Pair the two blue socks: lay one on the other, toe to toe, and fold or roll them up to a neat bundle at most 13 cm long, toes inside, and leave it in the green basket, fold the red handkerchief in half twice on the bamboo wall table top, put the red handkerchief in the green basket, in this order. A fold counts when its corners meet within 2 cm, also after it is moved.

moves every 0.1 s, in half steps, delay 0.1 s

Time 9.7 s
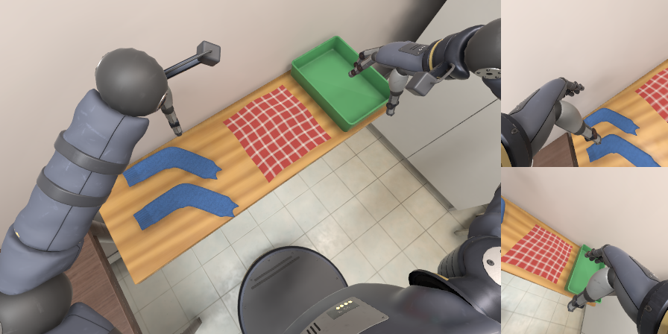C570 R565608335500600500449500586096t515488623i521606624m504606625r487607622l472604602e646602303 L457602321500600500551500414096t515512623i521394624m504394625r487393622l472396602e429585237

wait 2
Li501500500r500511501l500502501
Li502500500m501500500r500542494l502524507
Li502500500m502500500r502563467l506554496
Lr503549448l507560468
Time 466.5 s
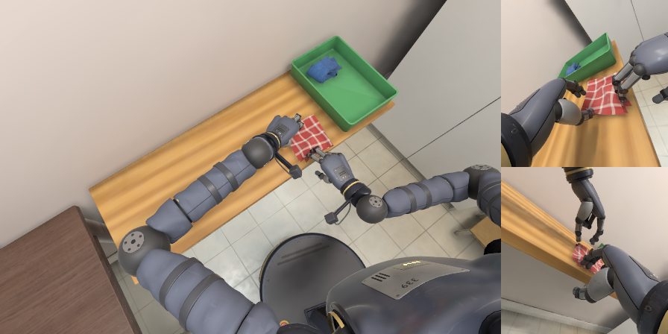C570 R551682321474584548460445573050t515514624i524579626m506579626r490540566l479539560e653658298 L530671338518595524442530424039t521463625i521410625m504407625r490460566l479461559e449623254

R550484516500504500500 L518500454
R555490519500504500500e553468498 L521498446
R548492517500504500500e545468499 L519500451
R528496510e525480498 L510502472
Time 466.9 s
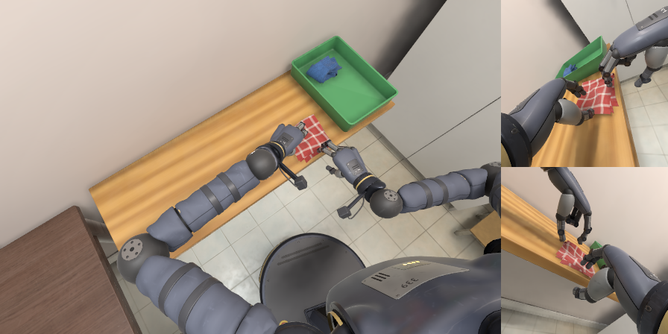C570 R560678324475584548461446575050t515514624i524579626m506579626r490540566l479539560e662652298 L533671330518595524443531424039t521463625i521410625m504407625r490460566l479461559e448626250

hold
L500500500
hold
R503502503 L504500498
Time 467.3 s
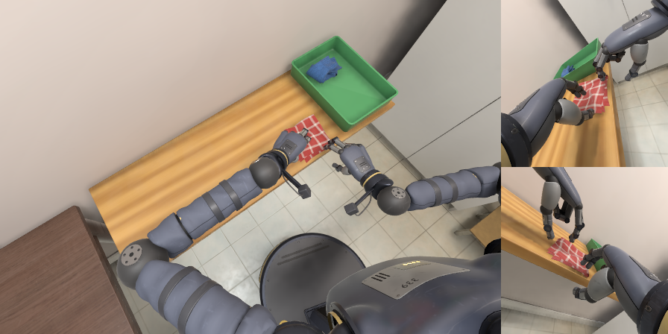C570 R563678325476584548462446575050t515514624i524579626m506580626r490540566l479539560e665650298 L534672326518595524443531424039t521463625i521410625m504407625r490460566l479461559e447627248

R515504520 L517506500
R530504537 L531512502
R539504547 L538516504
R539508547 L539516501
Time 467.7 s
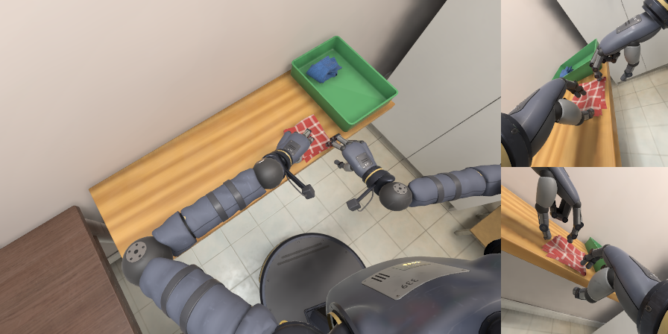C570 R567678329476584548462446575050t515514624i524579626m506580626r490540566l479539560e669647298 L538673326519595524443531424039t521463625i521410625m504407625r490460566l479461559e449630250

R524516533 L532514500
R509518518 L522516500
R497516503 L509518501
R490510496 L502518499
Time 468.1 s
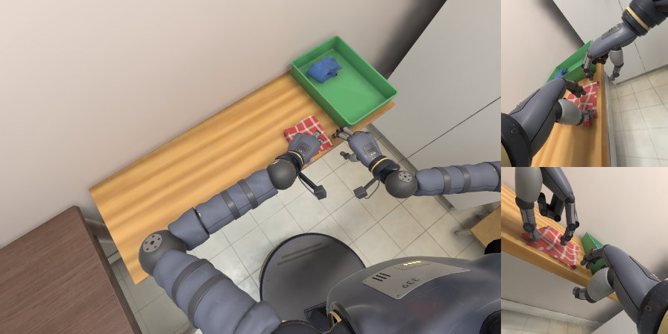C570 R572681337476584548462446575050t515514624i524579626m506580626r490540566l479539560e674642297 L545676327518595524442530424039t521463625i521410625m504407625r490460566l479461559e454635253

R491512495e489508505 L499512498
R496514495e493504503
L500504500t501500499
Lt502502499
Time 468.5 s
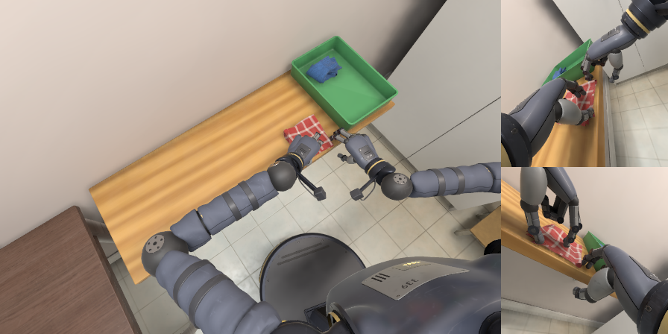C570 R571684336476584548462446575050t515514624i524579626m506580626r490540566l479539560e672644297 L545679326519595524443531424038t521461624i521410625m504407625r490460566l479461559e454636253

Lt502504499
Lt501502499
Rm500499499 Lt500501501
hold
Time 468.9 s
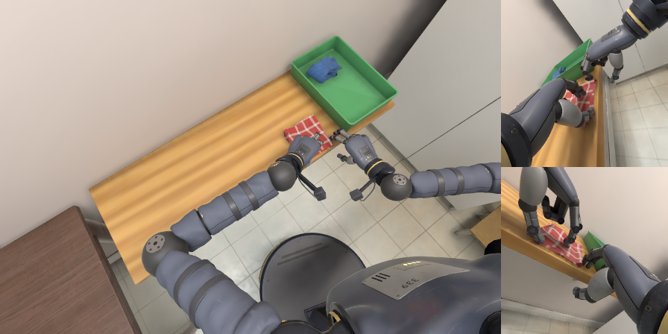C570 R571684336475584549462446575051t515514624i524580626m506580626r490540566l479539560e672644297 L545679326518595524442530424038t522461622i521410625m504407625r490460566l479461559e455637253

R498504501i500499499m500498499 L497502497t499500502
L494504496t499501501
L491504495t499502501
Ri500499500 L491504495t499504501
Lt499505501
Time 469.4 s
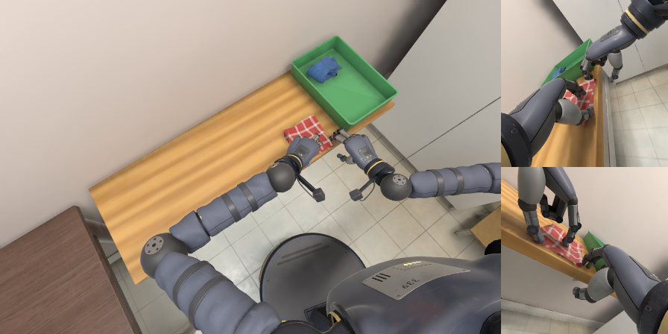C570 R571684336475584549462446575050t515514624i524579625m506580625r490540566l479539560e672644297 L544679326519595524442531424035t522459623i521410625m504407625r490460566l479461559e454636252

Rm501499501
Lt499506501
Ri500499501
L496504500t501505500
Rm500498500 L493504499
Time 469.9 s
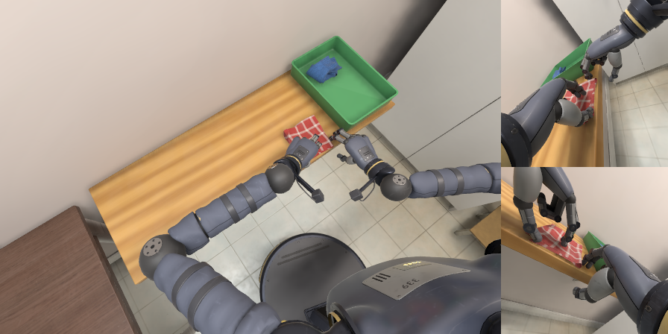C570 R571684336475584549462445575050t515514624i524579625m507580625r490540566l479539560e672644297 L544679325519595524442531424037t521460623i521410625m504407625r490460566l479461559e453636251

L492504497t501502501
L491504495t499501502
L491504495
hold
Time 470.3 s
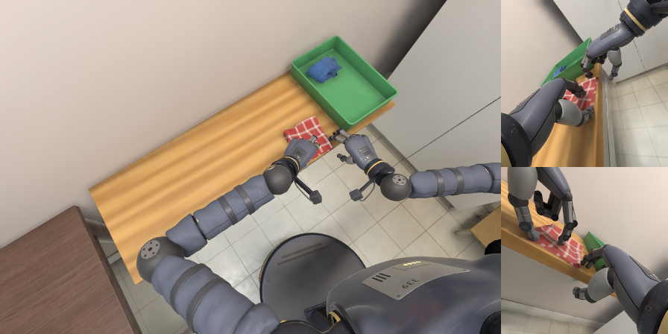C570 R571684336475584549462445575050t515514624i524579626m507580625r490540566l479539560e672644297 L542679324519595524442531424035t523458622i521410625m504407625r490460566l479461559e452636250

Lt498505502
Ri500499499 L498504501500500500500t497506502
Lt497508503
R500502500 Lt497509503
R500488500 Lt499510503
R500472500m500497500 Lt500511502
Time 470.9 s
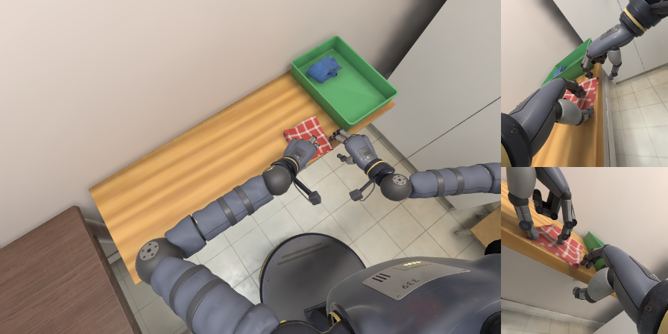C570 R571684336476584548462446575050t515514624i524579625m507579625r490540566l479539560e672644297 L542679324519595525442531424035t522458623i521410625m504407625r490460566l479461559e452636249

R488470487m499500500 Lt500512502
R475482469i500500501m500501500
R466494460 Lt500510502
R465502460m500501500e462534502 Lt501507502
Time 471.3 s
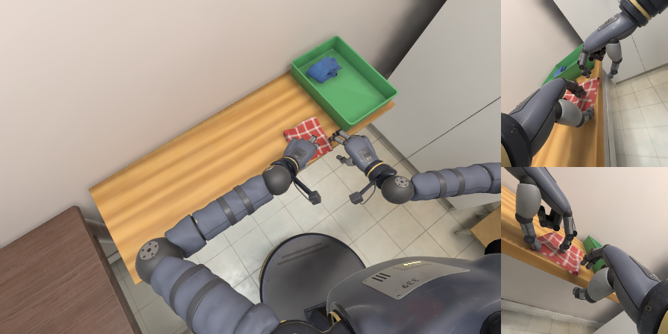C570 R567679332476584548462446575050t515514624i524579625m506579625r490540566l479539560e670645298 L542679324519595525442531424038t522461623i521410625m504407625r490460566l479461559e452636249

R473516472e471526499 Lt501505502e498496501
R486524486e484518493 Lt501502502
R496526495e495510493 Lt501501502
R503518501 Lt500500501
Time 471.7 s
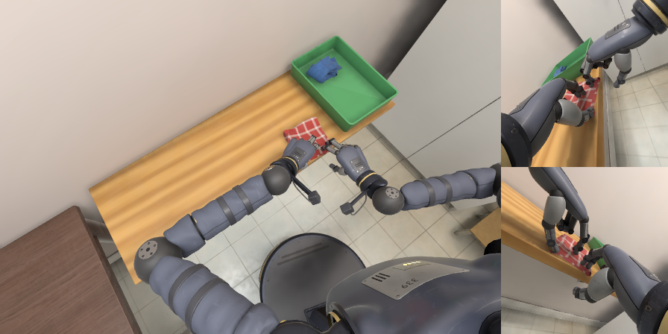C570 R562683326476584548462446575050t515514624i524579626m506579625r490540566l479539560e664651297 L542679324519595525443531424037t523460623i521410625m504407625r490460566l479461559e452635250

R509510505 Lt500501501
R511506506 Lt500503501
R512506508i500500499 Lt500505501
R515506509i500499499 Lt500506501
